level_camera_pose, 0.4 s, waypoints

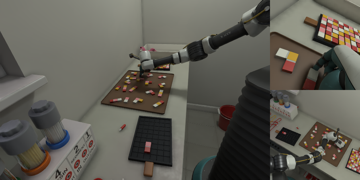R 19 507 1027, -24 97 10, 33 -2 94, 27, tips 15 16 124, 15 72 125, 6 44 66, -9 40 59, -21 40 53. Base. Camera 526, -4 53 85, 100 7 0
R505627507476597510533498594027t500500500i500500500m500500500r500500500l500500500 B500500500

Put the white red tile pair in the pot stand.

R505621506477597510533499595012t500513498i501489498m500501497r500501498l500501498
